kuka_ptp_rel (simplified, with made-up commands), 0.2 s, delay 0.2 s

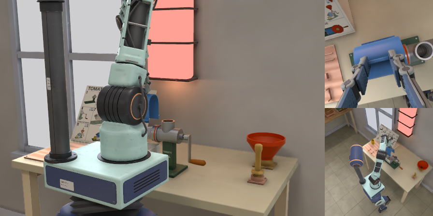R joints -2 20 42 98 -32 54 -128, 504 278 333, 35 2 -94, 8 -100 0, 37. Torso joints 399. Base. Camera -815 -682 573, 82 54 -20, 55 -84 -1

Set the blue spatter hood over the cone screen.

PTP_REL {A1 -2.04, A2 2.49, A3 -2.24, A4 3.18, A5 -4.09, A6 -4.62, A7 4.37}
GRIP(31.3)
